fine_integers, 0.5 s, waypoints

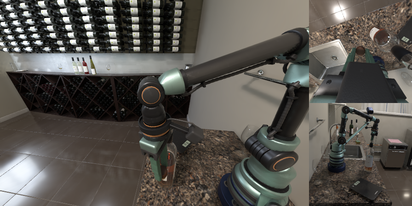R 186 279 246, -6 -9 -99, 40 -91 6, 29. Camera 53 404 539, 72 -55 -43, -61 -80 0
18619,27883,24592,29955,6215,-1241,2947

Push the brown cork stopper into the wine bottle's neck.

22106,24726,35296,29751,4040,-2298,0
